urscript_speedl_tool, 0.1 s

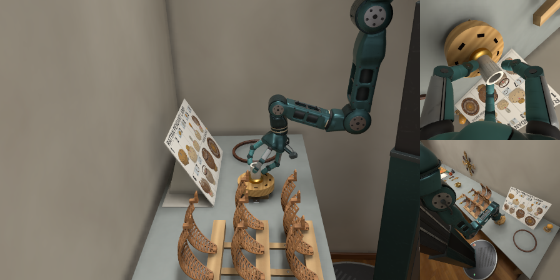R 117 746 1270, -58 81 -12, -79 -59 -17, 50, tips 0 -33 152, 29 17 153, -29 17 152. Base. Camera 855, -3 44 90, 100 7 0

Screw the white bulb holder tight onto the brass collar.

speedl(in_tool([-0.010, -0.001, 0.002, 0.03, 1.18, -1.64]), a=5)
rq_move(169)
set_thumb([0.000, 0.000, 0.000])
set_index([0.000, 0.000, 0.000])
set_middle([0.000, 0.000, 0.000])
set_base([0.000, 0.000, 0.00])
